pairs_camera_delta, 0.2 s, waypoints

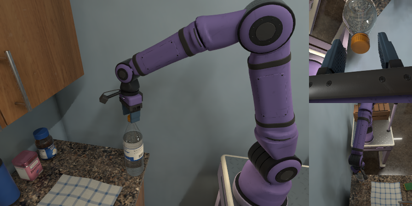R -95 49 743, -2 87 50, -55 -43 72, 56. Camera 1640, 0 -87 -49

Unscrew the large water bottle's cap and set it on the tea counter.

position x=+0 y=+4 z=+2 rotation rx=-0.2 ry=+5.0 rz=+1.3
